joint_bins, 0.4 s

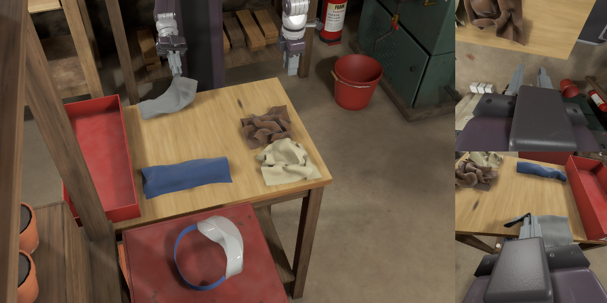R joints -14 35 85 83 13 -86 -13, 397 -155 894, 90 0 -44, 14 -95 29, 3. L joints 1 59 0 86 1 33 -91, 538 192 941, 2 -1 -100, -100 0 -2, 31. Torso joints 812. Base. Camera 1674 -273 1874, -66 15 -74, 24 97 -3

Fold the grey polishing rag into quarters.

158 130 124 136 102 118 169 0 128 127 129 128 128 128 128 83 127 128 128 128
